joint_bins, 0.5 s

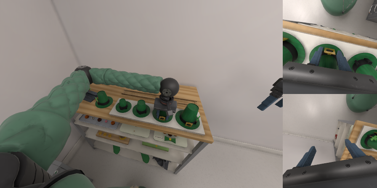R joints 92 82 -76 127 -80 103 -159, 551 -455 216, 0 0 -100, -42 91 0, 89. L joints 83 30 -86 131 86 -94 100, 503 -17 58, -2 0 -100, 1 100 0, 43. Torso joints 586. Base. Head 14 39. Camera 143 17 516, 74 19 -64, 25 -97 0

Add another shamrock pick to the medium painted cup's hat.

128 128 128 128 128 128 128 207 131 128 132 128 134 126 129 100 128 128 128 128 128 128
